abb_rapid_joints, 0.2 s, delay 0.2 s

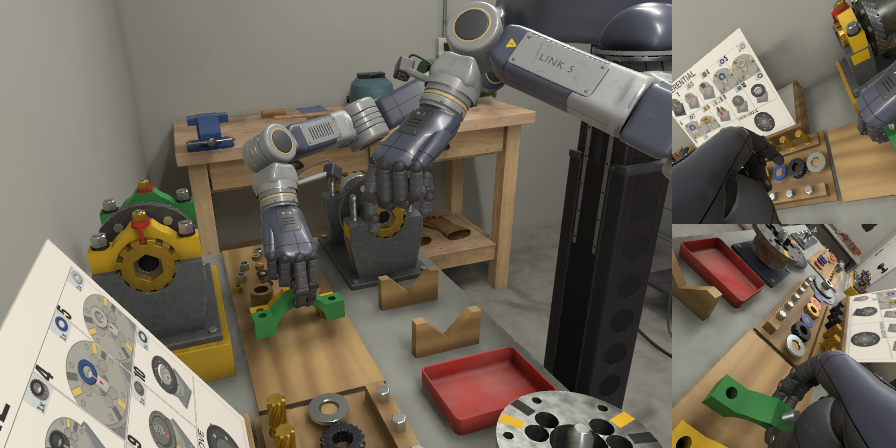R joints -7 74 -61 36 87 -69 -63, 588 120 83, 7 1 -100, -7 100 0, 22, tips 15 28 124, 23 65 126, 6 65 125, -10 43 56, -22 41 51. L joints 59 90 -68 115 63 -99 68, 472 252 247, 0 0 -100, -94 -33 0, 50, tips 15 -2 125, 15 -91 126, 6 -43 74, -10 -40 66, -21 -39 60. Torso joints 591. Base. Camera 720 835 505, -25 -89 -39, -96 29 -5
T_ROB_R: MoveAbsJ [-7.3,73.6,-60.7,35.6,86.9,-69.4,-62.7], vmax, fine, tool0;
T_ROB_R: g_MoveTo 22.0;
T_ROB_R: Set_thumb [15.3,27.7,124.2];
T_ROB_R: Set_index [23.4,64.6,125.6];
T_ROB_R: Set_middle [6.2,64.8,124.9];
T_ROB_R: Set_ring [-10.1,43.1,55.7];
T_ROB_R: Set_little [-22.0,41.3,50.7];
T_ROB_L: MoveAbsJ [58.6,89.9,-67.6,114.6,63.0,-98.8,67.6], vmax, fine, tool0;
T_ROB_L: g_MoveTo 50.2;
T_ROB_L: Set_thumb [15.3,-2.0,124.6];
T_ROB_L: Set_index [15.0,-91.0,125.7];
T_ROB_L: Set_middle [6.0,-43.3,74.2];
T_ROB_L: Set_ring [-9.7,-40.2,65.7];
T_ROB_L: Set_little [-21.5,-38.6,59.6];
Set_torso [590.9];
Set_base [0.0,0.0,0.0];

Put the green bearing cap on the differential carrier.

T_ROB_R: MoveAbsJ [-2.6,77.2,-60.1,44.6,86.7,-74.9,-55.6], vmax, fine, tool0;
T_ROB_R: g_MoveTo 7.5;
T_ROB_R: Set_thumb [18.4,59.0,111.4];
T_ROB_R: Set_index [21.0,46.2,118.6];
T_ROB_R: Set_middle [5.5,49.6,118.1];
T_ROB_R: Set_ring [-10.3,43.4,55.6];
T_ROB_R: Set_little [-21.2,40.5,51.4];
T_ROB_L: MoveAbsJ [64.5,85.1,-67.3,112.8,65.9,-87.7,46.3], vmax, fine, tool0;
T_ROB_L: g_MoveTo 27.3;
T_ROB_L: Set_thumb [15.3,-15.9,124.0];
T_ROB_L: Set_index [15.6,-78.3,125.2];
T_ROB_L: Set_middle [6.0,-43.7,73.9];
T_ROB_L: Set_ring [-9.7,-40.2,64.8];
T_ROB_L: Set_little [-21.5,-39.6,58.6];
Set_torso [591.8];
